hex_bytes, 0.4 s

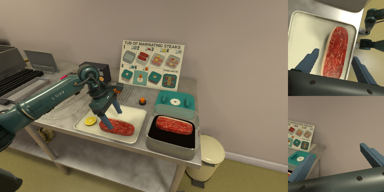R 410 140 229, 8 13 99, 93 -36 -3, 110. L -122 415 382, 32 94 -10, -27 -1 -96, 79. Base. Head 14 38. Camera 1328, 0 61 79, 100 0 0

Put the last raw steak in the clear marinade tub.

8008008008008008000007BE80C80580080080048A800800800800800
